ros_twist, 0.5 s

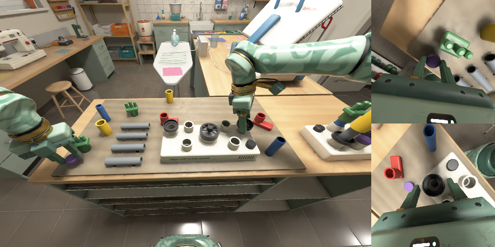R 472 -227 111, -17 -29 -94, -86 50 0, 68. L 380 375 56, 0 0 -100, 50 -87 0, 35. Base. Camera 165 -2 429, 69 -2 -72, -3 -100 0

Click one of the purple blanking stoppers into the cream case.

right_twist: {linear: {x: 0.001, y: -0.001, z: 0.020}, angular: {x: 0.00, y: 0.00, z: 0.00}}
right_gripper: {position: 0.068}
left_twist: {linear: {x: 0.038, y: -0.141, z: 0.154}, angular: {x: 0.00, y: -0.01, z: 0.23}}
left_gripper: {position: 0.025}
cmd_vel: {linear: {x: 0.000, y: 0.000}, angular: {z: 0.000}}
